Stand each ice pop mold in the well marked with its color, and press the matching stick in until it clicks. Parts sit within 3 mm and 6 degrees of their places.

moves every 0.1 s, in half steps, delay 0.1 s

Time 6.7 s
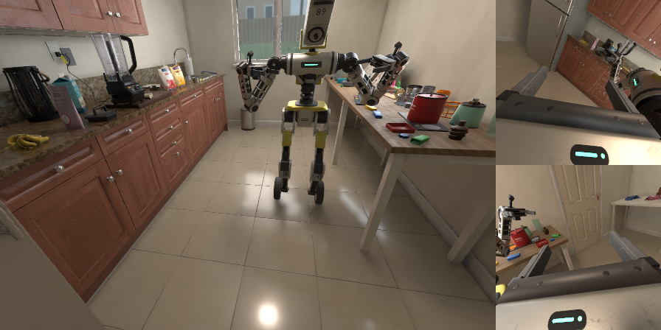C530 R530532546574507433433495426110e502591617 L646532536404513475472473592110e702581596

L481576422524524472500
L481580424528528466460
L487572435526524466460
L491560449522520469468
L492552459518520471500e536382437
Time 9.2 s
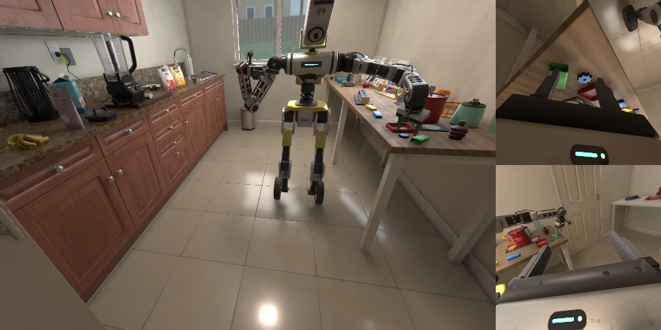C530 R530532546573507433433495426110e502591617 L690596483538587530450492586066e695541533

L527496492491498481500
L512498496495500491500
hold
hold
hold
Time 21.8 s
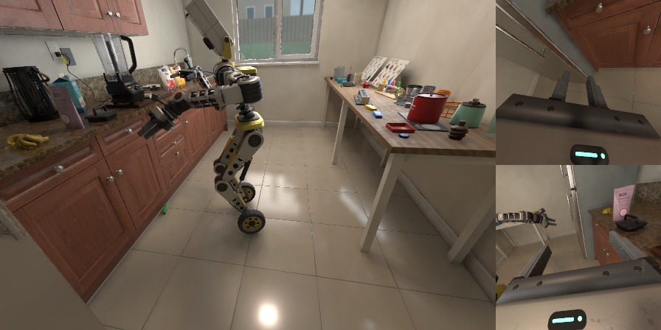C530 R385543609467507406406495533110e440602662 L388579445423553465508563578032e500539447

R500552500e507546495 L500550500e498542500
R500548500e506544497 L500548500e498542500
R500542500e500540500 L500542500e500542500
R500538500e498540500 L500538500e500542500
R500540500e498540500 L500540500e500540500
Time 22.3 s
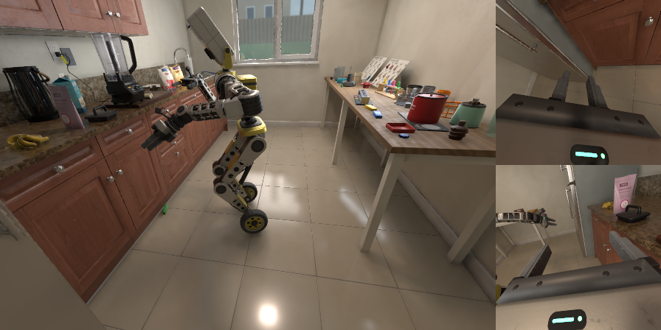C530 R385555609467507406406495533110e441614662 L388591445423553465508562578032e499551447

R500540500e500540500 L500542500e500540500
R500538500e500538500 L500540500e500540500
R500536500e498538500 L500536500e500538500
R500540500e500540500 L500540500e500538500
R500540500e500540502 L500540500e500540500
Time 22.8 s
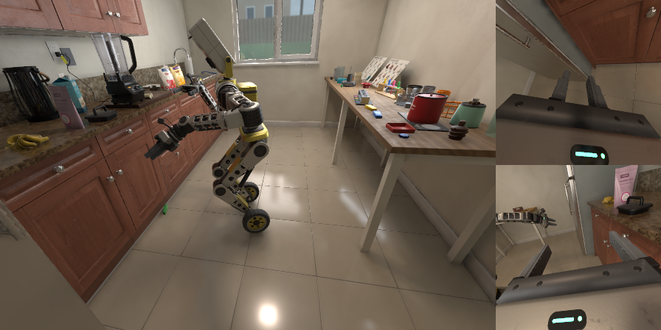C530 R385566609467507406406495533110e441625662 L388602445423553465507563578032e499562447

R500538500e498540502 L500538500e500540500
R500542500e500540500 L500540500e500540500
R500542500e500540500 L500542500e500542500
R500542500e502542498 L500542500e500542500
R500540500e500540500 L500540500e500540500
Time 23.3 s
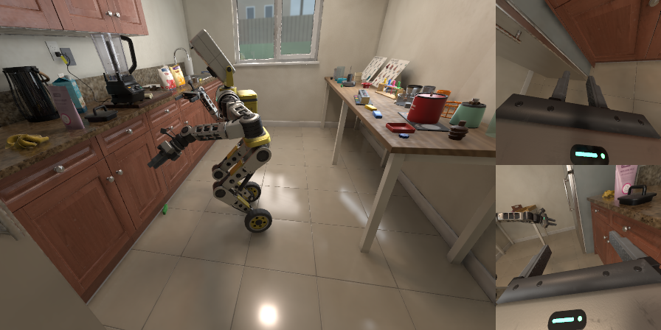C530 R385578609467507406406495533110e441636662 L388615445423553465508563578032e499573447

R500540500e500540502 L500540500e500540500
R500538500e498540502 L500538500e502540500
R500540500e500540500 L500540500e500540500
R500540500e500540500 L500540500e500540500
R500542500e500540500 L500542500e500540500
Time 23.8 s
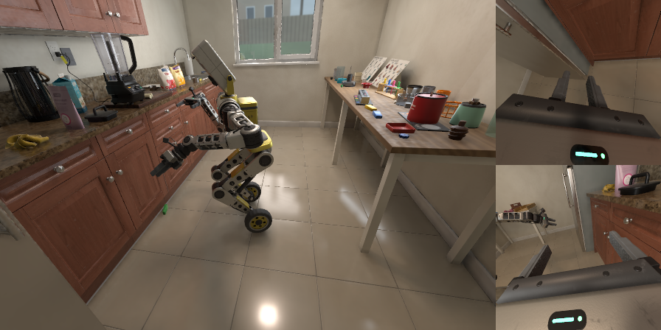C530 R385589609467507406406495533110e441648662 L388625445423553465508562578032e499584447

R500540500e498540500 L500540500e500540500
R500540500e498540500 L500540500e500542500
R500540500e498540500 L500540500e500542500
R500540500e498540500 L500540500e502542500
R500542500e500540500 L500542500e500540500
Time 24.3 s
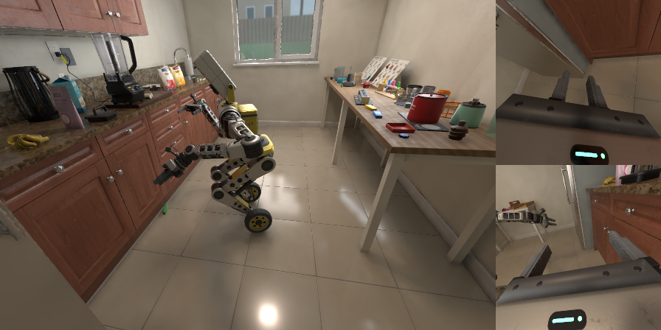C530 R385600609467507406406495533110e441659662 L388636445423553465508562578032e499596447

R500542500e502542500 L500542500e500540500
R500542500e502540500 L500542500e500540500
R500540500e500540500 L500540500e500540500
R500538500e498540500 L500538500e502540500
R500538500e498540500 L500538500e502540500
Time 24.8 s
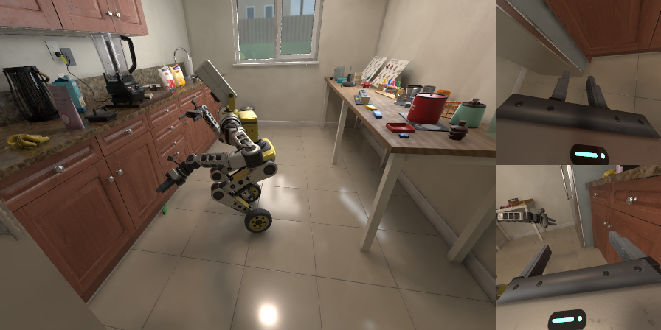C530 R385611609467507406406495533110e441670662 L388647445423553465508562578032e499607447

R500540500e500540502 L500540500e500540500
R500536500e497538505 L500536500e502540500
R500530500e491534507 L500530500e502542502
R500522500e491528505 L500522500e502534502
R500516500e496518503 L500516500e502520500
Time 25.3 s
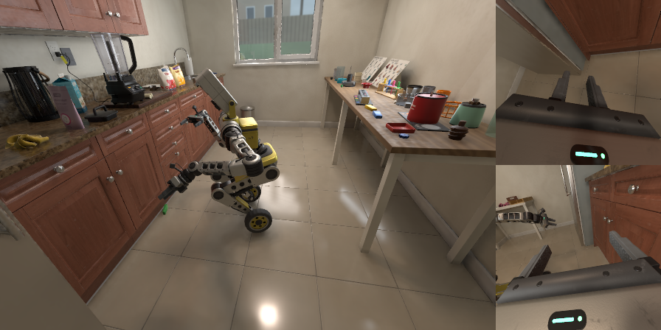C530 R385621609467507406406495533110e440680663 L388657445423553465508562578032e500618447

R500510500e500510500 L500510500e500508500
Re502504498
L500502500
hold
hold
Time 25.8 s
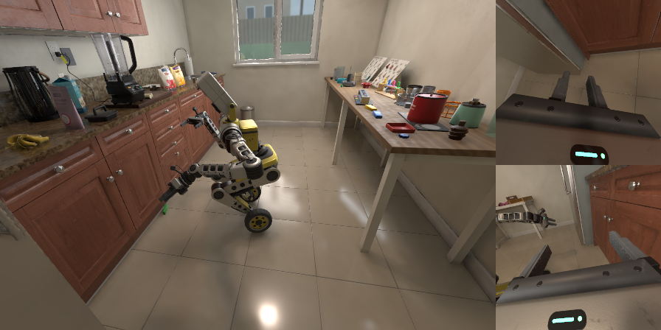C530 R385622609467507406406495533110e440681663 L388658445423553465508562578032e500619447

R500500500
R502498498496498499500
R505494493490496497500e508502499
R507488489483494494500e514504500
R508482487477490491500e518504498
R508478487468488486500e523506493
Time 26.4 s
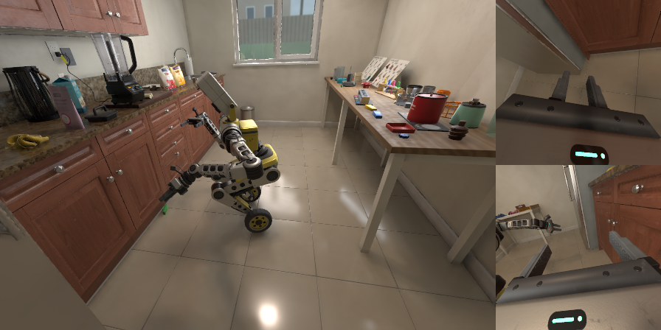C530 R387619607473494404404505527110e442682662 L388658445423553465508563578032e500619447

R509472491459488483500e529510492
R505468495453488478500e533510491
R497466505446490471500e537510491
R486468516439490466500e543508488
R472476528434492459500e547508488
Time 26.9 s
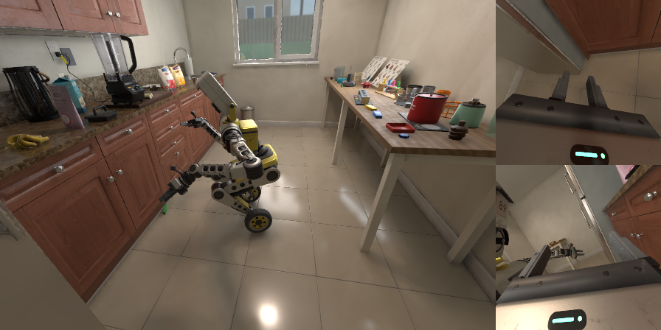C530 R387611607476458413407535508110e451684660 L388658445423553465508562578032e500619447

R457490540430496449500e551506487
R442510550429500441500e555504486
R429540558428502433500e558502484
R420576562429504425500e560498484
R419614558432508417500e563496485
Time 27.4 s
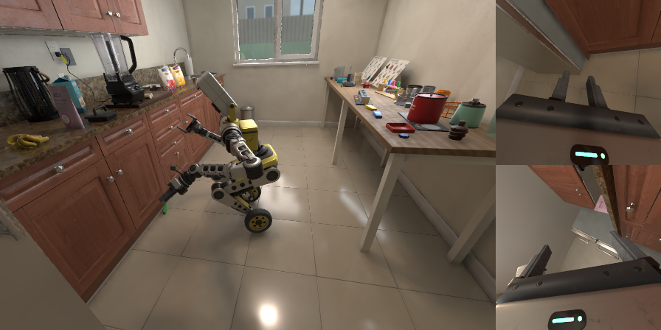C530 R367621623436437457448578464110e467685657 L388658445423553465508562578032e500619447

R430652548435508410500e563492485
R446686536439508406500e563488485
R469706526444510403500e555484488
R493712525450512404500e546484496
R513708533455516409500e533486504
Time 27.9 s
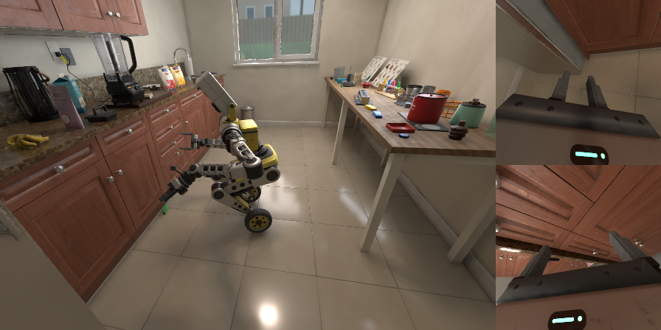C530 R358669631402493484507568427110e482682654 L388658445423553465508562578032e500619447

R534696542460522415500e525486507
R554684539465524420500e521486509
R573668532470524425500
R586648526474524429500
R594626521477524435500e515488506
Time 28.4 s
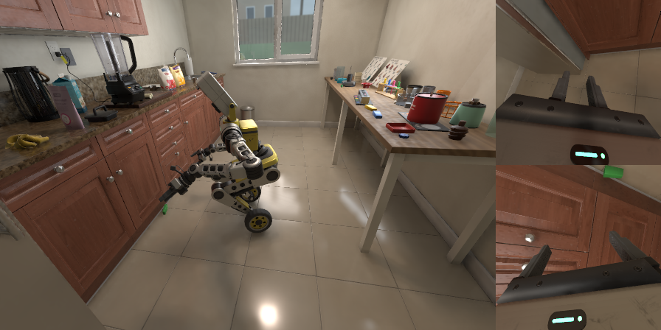C530 R374718641420560495524525406110e489678655 L388658445423553465508562578032e500619447

R595606517482524442500e513488508
R590586512485520450500e511490507
R580568509488518455500e509492505
R570550507491514463500e505494503
R555536505494512473500e506494503
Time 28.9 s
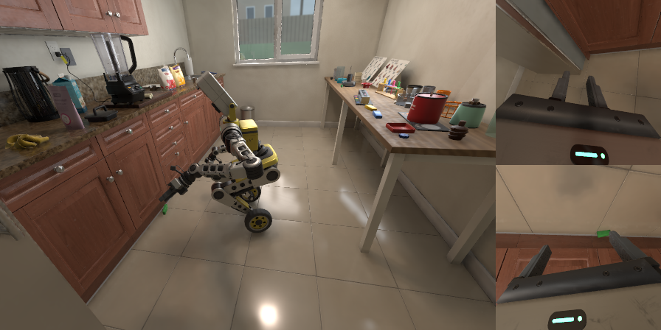C530 R398741644455589497512503401110e492675657 L388658445423553465508563578032e500619447

R539522503498508482500
R520512501499504490500
hold
R500500500
hold
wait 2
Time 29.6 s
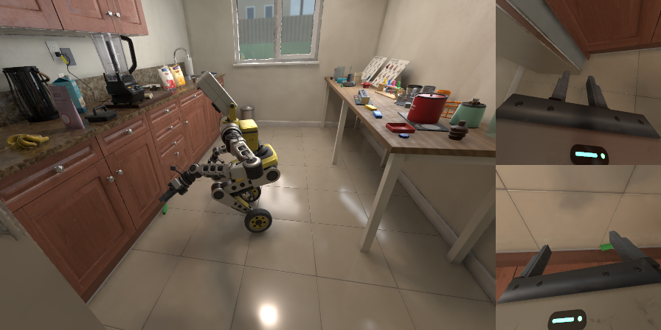C530 R403744644463593497508500400110e493674657 L388658445423553465508562578032e500619447

B507500500
B520500500
B533500500
B544500499
B552500499
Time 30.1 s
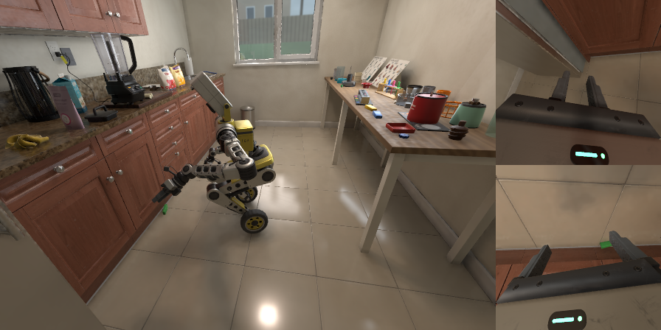C530 R390744642462593497508500400110e480674654 L375658443422553465508563578032e487619445

B558500499
B561500499
B561500499
B558500500
B552500500
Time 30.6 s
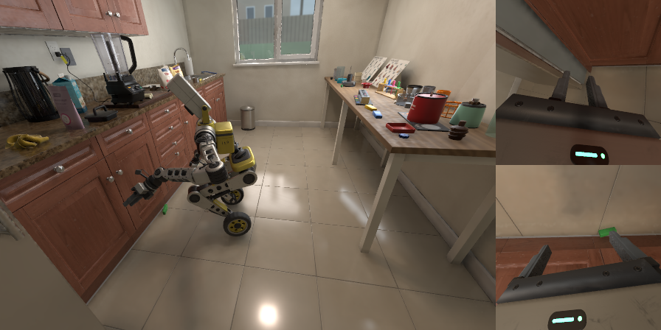C530 R358744637463593497508500400110e448674649 L342659438422553465508562578032e454619439

B543500499
B533500499
B521500500
hold
hold
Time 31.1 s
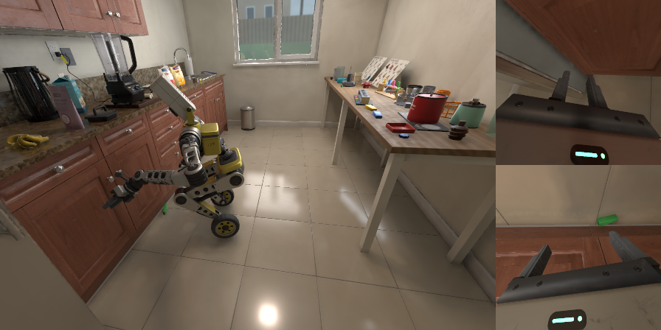C530 R342744634463593497508500400110e432675646 L326659435423553465508562578032e438619437

hold
hold
hold
hold
Re490488532
Re478476564
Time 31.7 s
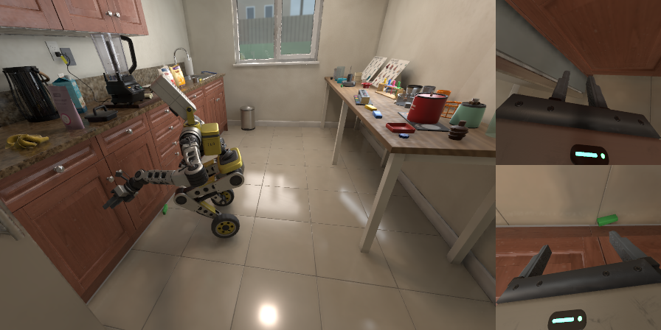C530 R343744634462593497508500400110e432673649 L327658435422553465508562578032e438619437

Re472470573
Re467468569
Re462466564
Re458466560
Re453468555
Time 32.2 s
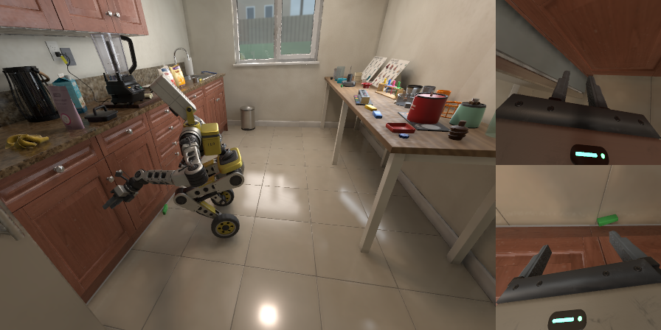C530 R343744634462593498508500400110e422665667 L326658435422553465508563578032e438618437

Re451468551
Re448466546
Re447468540
Re446470534
Re446470530
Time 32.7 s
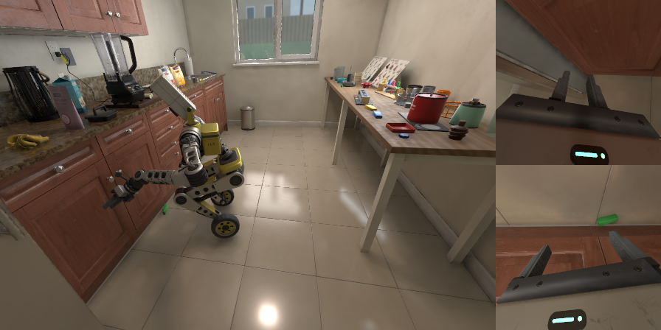C530 R343744634462593497508500400110e408656679 L326659435422553465508562578032e438619437

Re449472523
R503512508500504500500
R506530517500510498500
R514558530499518496500
R520582546499526496500
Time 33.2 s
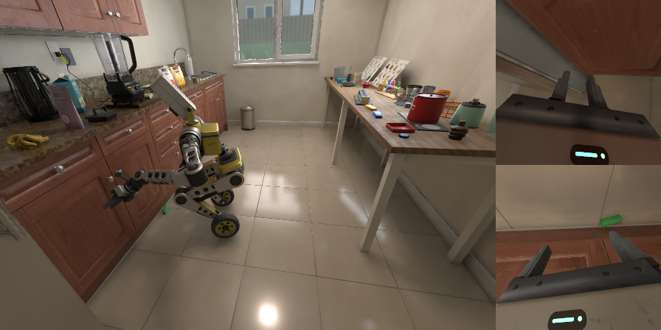C530 R344751638464593500500500400110e404656680 L326659435422553465508562578032e438618437

R524598555499530496500
R526602559499534496500
R527602553499534496500
R531602546499532496500
R530600538500532498500
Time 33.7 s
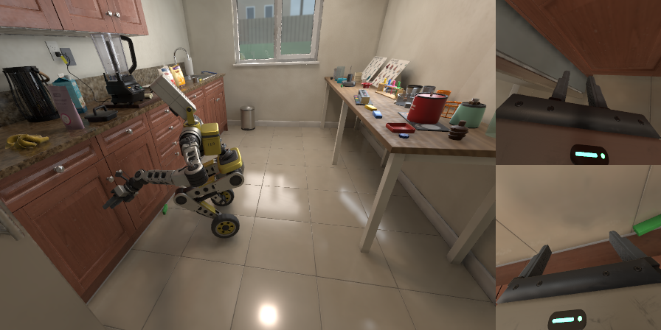C530 R351779653469594510469500405110e410671666 L326658435422553466508562578032e438618437

R533596532500532498500
R532590524500532498500
R529584518500528498500
R522572511500518498500
R513556504500508498500
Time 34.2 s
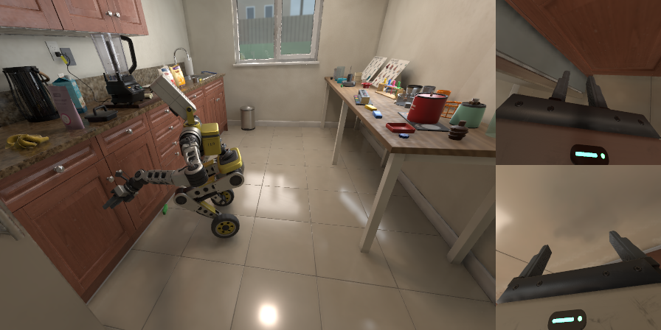C530 R359805659473595516445499416110e403685647 L326658435422553465508562578032e438618437

R506536503
R502520502
R502508502
hold
hold
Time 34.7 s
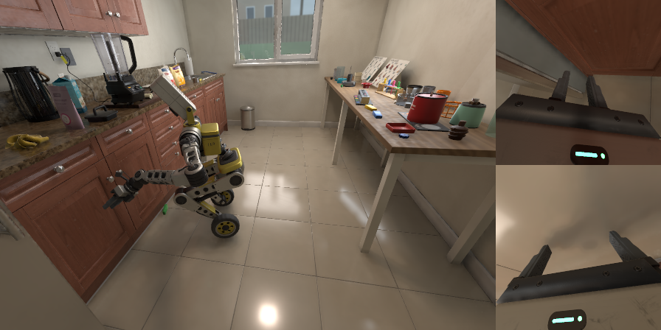C530 R359809659474595517445500416110e395688640 L326658435422553465508562578032e438618437

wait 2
Re495500505
hold
R498500500e493498507
Re493498509
hold
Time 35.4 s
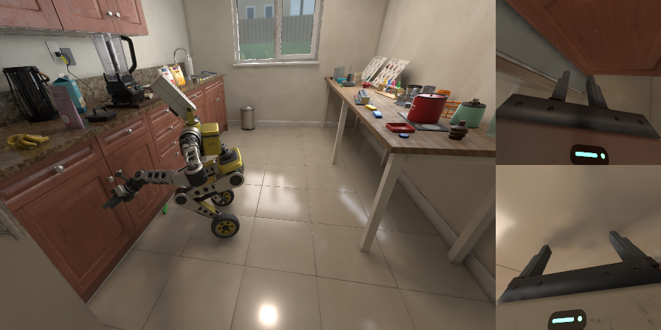C530 R359809659474595517445500416110e394688642 L326659435422553465508562578032e438618437

hold
hold
B499500504
B499500514
B500500528
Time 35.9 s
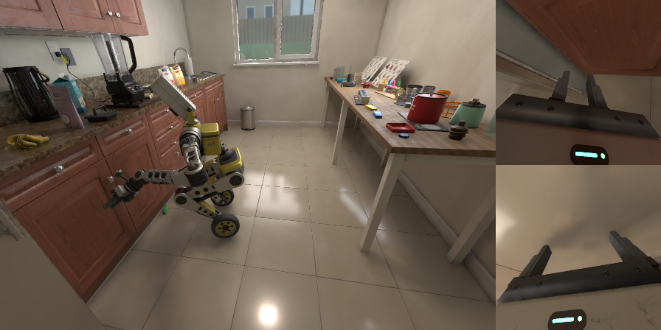C530 R358809658474595516447500415110e393688642 L329658434423553464507563578032e441619437

L502500500 B500500542
R498500498 L502500498 B500500554
L502500498 B500500563
B500500568
B500500570
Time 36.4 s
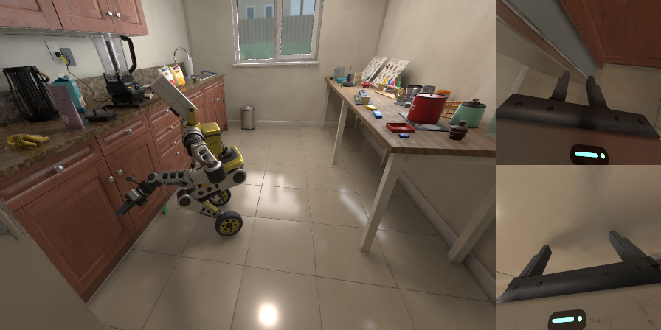C530 R341809645471595511463500407110e377688635 L355658420431553451492562578032e467618445

B500500569
B500500564
B500500556
B500500545
B500500532
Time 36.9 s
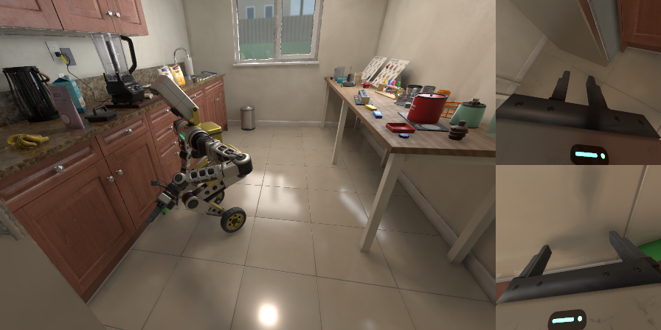C530 R324809625469595504487500401110e361688624 L391658409445553435474562574032e493618460

L498500500 B500500518
R500500502
R502500502 L498500500
L498500500
R500500500
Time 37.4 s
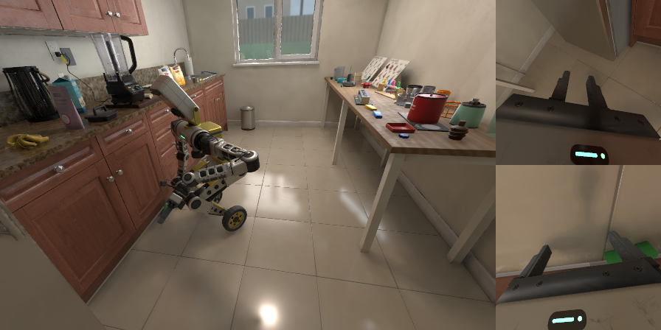C530 R321809621469595502491500400110e360688622 L398659408448553433470562572032e496618462

hold
hold
hold
B500500509
B500500526
L502500500 B500500544
